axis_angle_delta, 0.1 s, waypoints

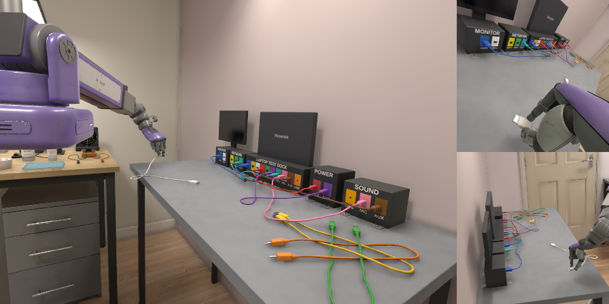R 383 456 61, 15 13 -98, 57 -82 -2, 0, tips 16 34 122, 18 59 122, 7 32 70, -8 29 64, -17 31 57. Base. Camera 285 -716 248, 35 93 -14, 94 -34 5

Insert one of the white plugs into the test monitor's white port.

position: 4.0 -0.6 0.0; rotation: 0.47 0.79 -0.40 1.1; gripper: 0.0; thumb: 0.3 1.9 -0.8; index: 0.1 -1.8 -0.6; middle: 0.0 0.0 0.0; ring: 0.0 0.0 0.0; little: 0.0 0.0 0.1
base: 0.1 -0.1 0.0
